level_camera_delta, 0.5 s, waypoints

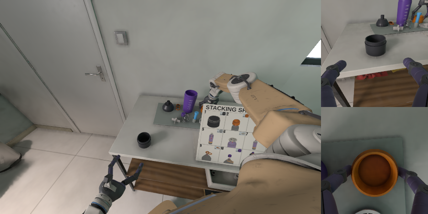R 362 538 643, 8 95 30, 97 0 -25, 78, tips 0 -47 146, 0 47 147. L -145 506 223, 29 24 93, 96 0 -29, 104, tips 0 61 146, 0 -60 147. Base. Head -33 39. Camera 576, 0 63 78, 100 0 0

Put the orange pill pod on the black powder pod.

R500500500500500500481t500523497i500459491 L500500500500500500501t500500500i500500500
